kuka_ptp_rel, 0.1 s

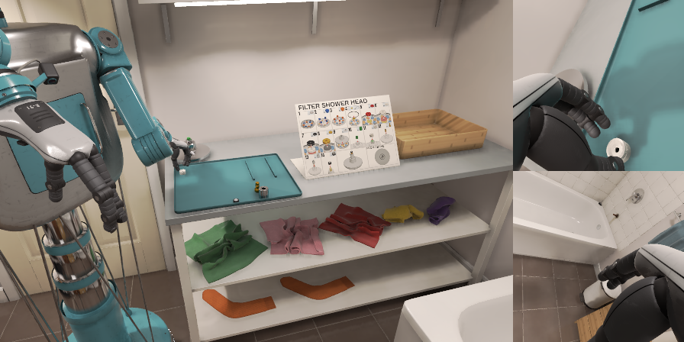R joints 66 32 -34 107 43 -109 39, 524 -216 1229, 0 0 -100, 100 0 0, 96, tips 15 -12 123, 21 106 124, 4 106 125. L joints 41 -10 136 121 11 -63 -55, 26 505 843, 0 0 -100, 0 -100 0, 33, tips 15 -23 124, 24 -71 125, 6 -71 125. Torso joints 431. Base. Camera 898 -427 1465, -43 77 -47, 88 48 -3

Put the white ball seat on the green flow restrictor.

R: PTP_REL {A1 -0.03, A2 0.04, A3 0.03, A4 0.07, A5 0.02, A6 -0.01, A7 0.01}
L: PTP_REL {A1 0.27, A2 0.64, A3 0.89, A4 -1.12, A5 0.51, A6 0.65, A7 -1.38}
L: GRIP(33.6)
